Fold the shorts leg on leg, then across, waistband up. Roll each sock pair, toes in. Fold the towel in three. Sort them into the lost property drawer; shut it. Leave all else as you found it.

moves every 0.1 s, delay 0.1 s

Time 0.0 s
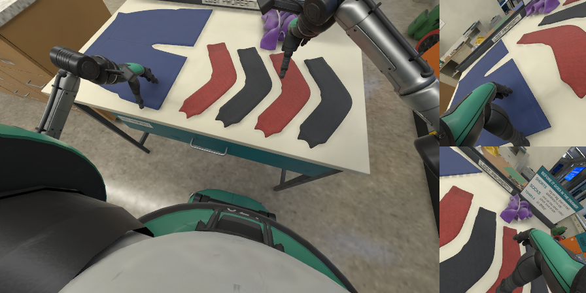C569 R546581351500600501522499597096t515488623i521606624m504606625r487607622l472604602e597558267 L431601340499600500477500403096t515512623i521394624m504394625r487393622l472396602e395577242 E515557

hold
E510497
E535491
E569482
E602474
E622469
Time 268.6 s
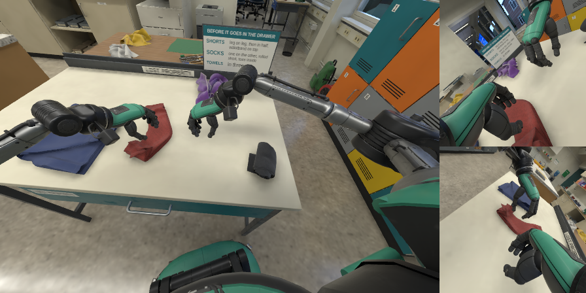C553 R492592331500600500401500516028t515525624i521568626m504568626r487569622l473570609e594554299 L446594331513596524455527415038t515480624i521427625m504427625r487426622l473424609e387558225 E483541

L493500488
L494500488501500499500e493492486
L493501488501500499500
L493501487
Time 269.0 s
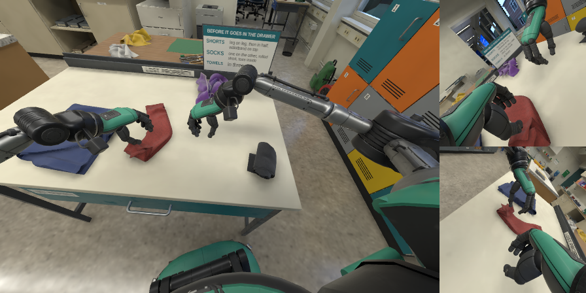C553 R492592331500600500401500516028t515525624i521568626m504568626r487569622l473570609e594554299 L443594326514596526455529415038t515480624i521427625m504427625r487426622l473424609e384555219 E483541

L493501487501500499500
L494502488
L494502490
L495502493
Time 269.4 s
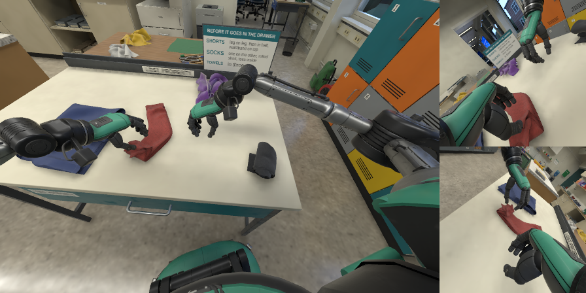C553 R492592331500600500401500516028t515525624i521568626m504568626r487569622l473570609e594554299 L440594321514595527456531416038t515480624i521427625m504427625r487426622l473424609e382553213 E483541

L497502495
L499501497
L500500498501500500500
hold
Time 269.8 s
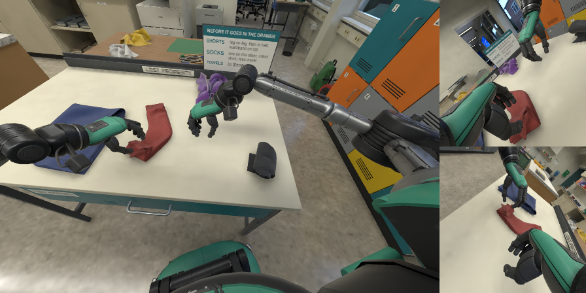C553 R492592331500600500401500516028t515525624i521568626m504568626r487569622l473570609e594554299 L439595319515595527456531416038t515480624i521427625m504427625r487426622l473424609e382553211 E483541

hold
L497500500501500499500t500503500i500496500m500496500r500497500l500497500
L494500499504500498500t500509500i500491500m500491500r500491500l500494500
L491500497507500496500t500513500i500487500m500487500r500487500l500489501
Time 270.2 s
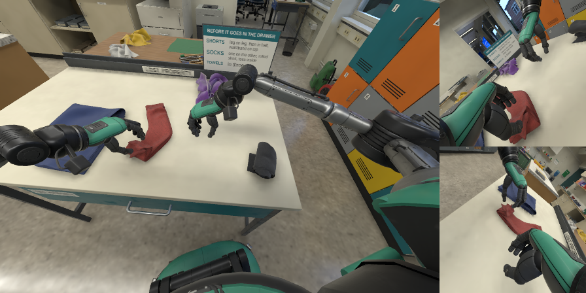C553 R492592331500600500401500516028t515525624i521568626m504568626r487569622l473570609e594554299 L439595319515595529456533416042t515481624i521425625m504425625r487424622l473422609e382552209 E483541

L490501496509500495500i500490500m500490500
L490502496510500494500
L491503497511501493500l500498499
L494505499510500494500r500499500
